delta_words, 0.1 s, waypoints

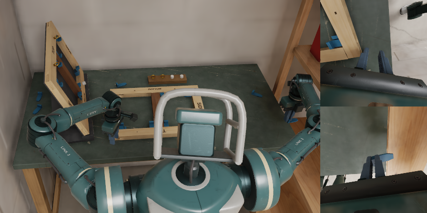R 610 1078 1131, 0 100 0, 96 0 27, 8. L -147 1088 992, 0 100 1, -30 1 -95, 26. Base. Camera 1149, 3 67 74, 100 -4 0

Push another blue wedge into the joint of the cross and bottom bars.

R right 0 tipaway 0 close 8 L left 64 down 10 near 14 cw 13 B500500500
